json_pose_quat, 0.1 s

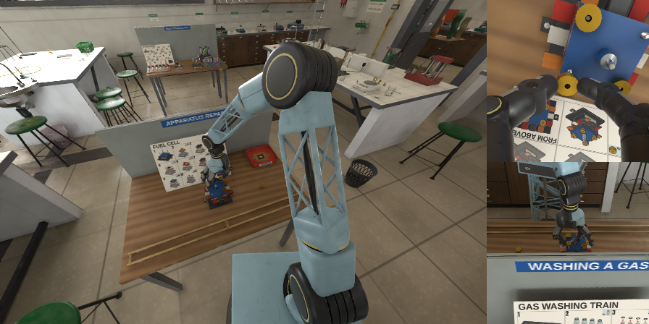R 598 311 911, 1 0 -100, -52 86 0, 19, tips 0 -23 176, 30 95 176, 0 20 178, -30 95 176. Camera 20 201 1644, 69 -2 -73, -3 -100 0
{"arm": {"position": [0.598, 0.311, 0.911], "rotation": [0.004, -0.268, 0.963, 0.000], "gripper": 0.019, "thumb": [0.000, -0.023, 0.176], "index": [0.030, 0.095, 0.176], "middle": [0.000, 0.020, 0.178], "ring": [-0.030, 0.095, 0.176]}}

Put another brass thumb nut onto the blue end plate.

{"arm": {"position": [0.597, 0.311, 0.908], "rotation": [0.003, -0.266, 0.964, 0.001], "gripper": 0.004, "thumb": [0.000, -0.014, 0.173], "middle": [0.000, 0.008, 0.174], "ring": [-0.030, 0.094, 0.176]}}
